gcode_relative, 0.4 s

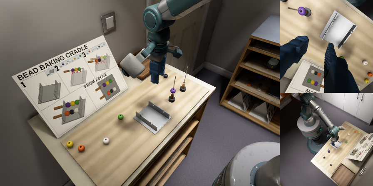R 512 -178 204, 1 -1 -100, 0 100 -1, 38. Camera 306 313 661, 35 -61 -71, -88 -48 -2

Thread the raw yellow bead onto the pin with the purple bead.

G91 G1 X49.3 Y79.3 Z-20.0
